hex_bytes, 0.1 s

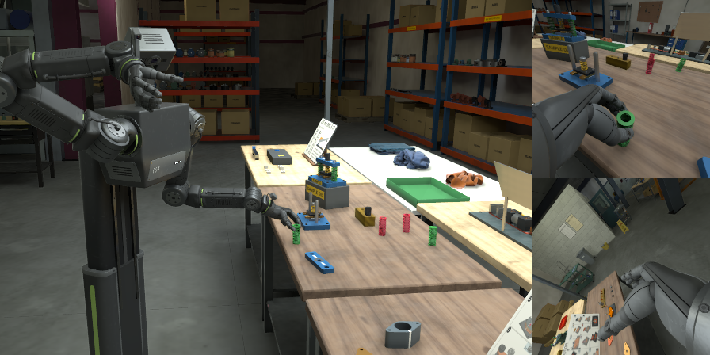R -211 72 1146, 94 23 -25, -32 30 -90, 81, tips 13 -10 103, 18 89 104, 3 90 105, -11 90 102, -24 88 86. L 114 649 1913, 59 71 -38, -54 0 -84, 22, tips 12 -21 104, 20 -55 106, 5 -56 105, -9 -34 52, -18 -33 47. Base. Camera 714, 0 23 97, 100 0 0

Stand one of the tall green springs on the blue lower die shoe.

80080080080080080000080080080080080080080080080080080080080080080082378179F81E7FF7E1E98800800800800800800800800800800800800800800800800800800
